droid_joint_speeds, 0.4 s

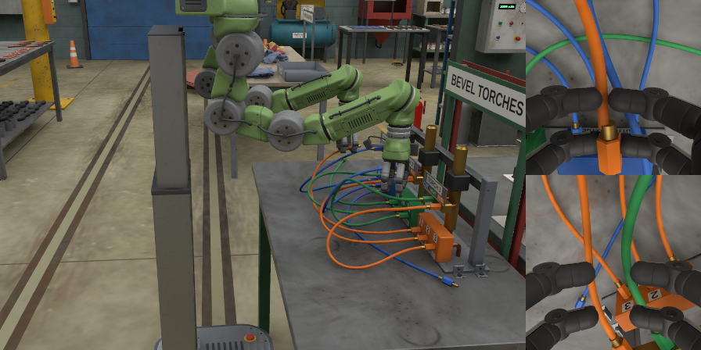R joints 15 -14 79 52 111 153 40, 484 -324 193, 0 -8 -100, 51 86 -7, 23, tips 19 -19 130, 18 19 130, -18 19 131, -18 -19 131. L joints -16 -23 81 55 57 -144 -19, 467 92 167, 4 0 -100, 4 100 0, 3, tips 18 4 129, 18 -15 129, -18 -15 130, -18 11 128. Torso joints 819. Base. Camera -39 -1585 738, 12 93 -36, 99 -13 1

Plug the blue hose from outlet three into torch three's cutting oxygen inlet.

[0.51, 0.61, -0.52, -0.32, 0.52, -0.55, 0.45, 0.82, 0.000, 0.000, 0.000, 0.000, 0.000, 0.000, 0.000, 0.000, 0.000, 0.000, 0.000, 0.000, -0.17, 0.84, -0.51, -0.48, -0.22, 0.29, -0.04, 1.00, 0.000, 0.000, 0.000, 0.000, 0.000, 0.000, 0.000, 0.000, 0.000, 0.000, 0.000, 0.000, -0.016, 0.000, 0.000, 0.000]
